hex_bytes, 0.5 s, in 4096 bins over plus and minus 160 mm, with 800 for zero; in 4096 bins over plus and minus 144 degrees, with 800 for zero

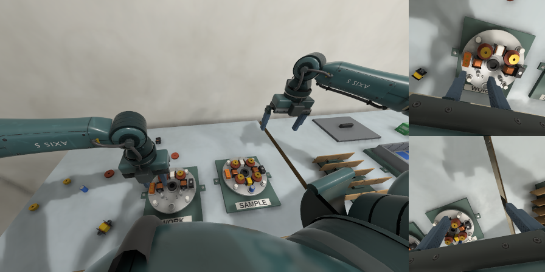R 280 320 397, -1 100 0, 100 1 -1, 110. L -148 385 210, 0 100 1, 99 0 13, 42. Base. Camera 1296, 0 68 74, 100 0 0

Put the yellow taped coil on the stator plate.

80080080080080080000070556889A8067FE56F9ED800800800
